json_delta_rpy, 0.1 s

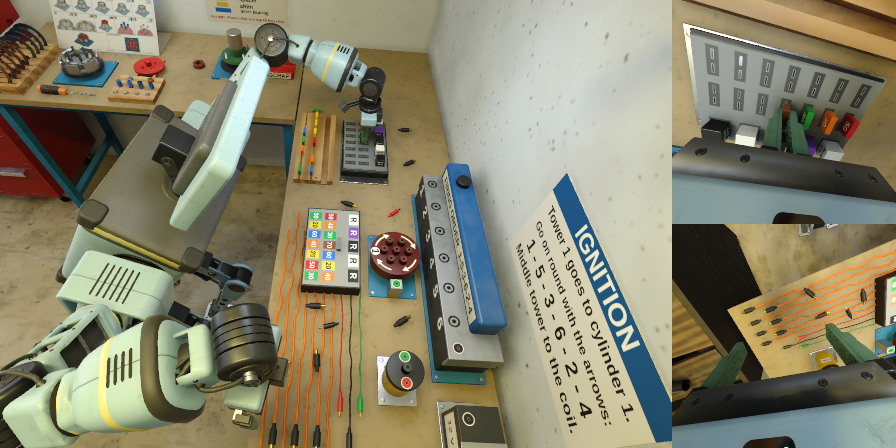R 440 -373 269, 0 0 -100, 0 100 0, 110. L 524 492 68, 1 1 -100, -14 99 1, 8. Base. Camera 543 -495 912, -5 58 -81, 98 17 6

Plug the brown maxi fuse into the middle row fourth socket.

{"left": {"position": {"x": -0.1, "y": -0.1, "z": -6.2}, "grip": 0.00}}
